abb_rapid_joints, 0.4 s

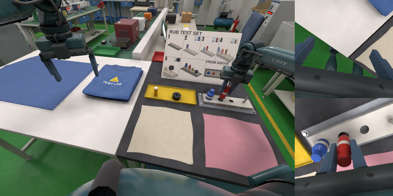R joints 85 74 -89 79 -90 85 -140, 458 -511 884, 1 1 -100, -57 -82 -1, 25. L joints 109 26 -93 80 -74 98 -126, 510 119 1048, 0 0 -100, 0 -100 0, 110. Torso joints 347. Base. Camera 109 -21 1279, 70 -18 -69, -25 -97 0
T_ROB_R: MoveAbsJ [85.2,73.8,-89.2,79.2,-90.3,85.3,-139.5], vmax, fine, tool0;
T_ROB_R: g_MoveTo 25.4;
T_ROB_L: MoveAbsJ [108.5,26.5,-93.4,80.4,-74.4,97.6,-125.5], vmax, fine, tool0;
T_ROB_L: g_MoveTo 110.0;
Set_torso [346.6];
Set_base [0.0,0.0,0.0];

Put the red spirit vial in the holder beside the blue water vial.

T_ROB_R: MoveAbsJ [84.2,73.5,-89.5,79.0,-90.3,83.9,-139.5], vmax, fine, tool0;
T_ROB_R: g_MoveTo 15.7;
Set_base [-0.3,0.0,0.0];
